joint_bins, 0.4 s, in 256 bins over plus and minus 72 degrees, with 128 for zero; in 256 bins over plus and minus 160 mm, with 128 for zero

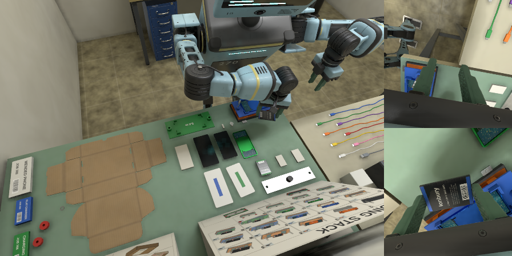R joints 134 4 -96 100 -77 83 -68, 400 60 86, 0 0 -100, -30 -95 0, 72. L joints 145 65 -87 136 -65 100 -9, 338 262 172, 0 0 -100, 99 14 0, 36. Torso joints 364. Base. Camera 901 -342 867, -52 7 -85, 14 99 0

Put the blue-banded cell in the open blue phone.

128 127 132 154 125 126 115 156 128 128 128 128 128 128 128 84 128 128 128 128
